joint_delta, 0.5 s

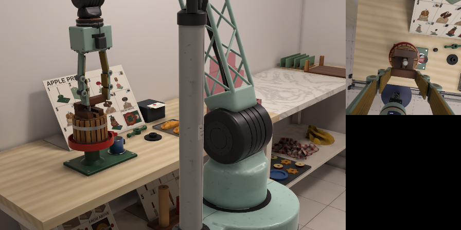R joints -3 17 116 0 47 -1, 630 28 272, -1 -1 -100, 8 -100 1, 77. Torso joints 64. Base. Camera -640 832 683, 70 -64 -31, -68 -73 -1

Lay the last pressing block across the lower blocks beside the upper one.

R500504499503489496491 B500500500
